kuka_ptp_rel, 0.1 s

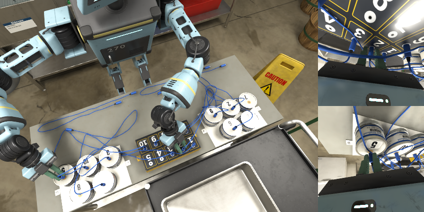R joints 122 70 -105 84 105 -50 -21, 603 -457 88, 50 28 -82, -48 87 0, 12. L joints 118 5 -105 63 64 -76 89, 688 61 75, 52 23 -82, -40 92 0, 22. Torso joints 431. Base. Camera 825 -92 876, -41 15 -90, 37 93 -1

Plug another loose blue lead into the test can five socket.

R: GRIP(0.0)
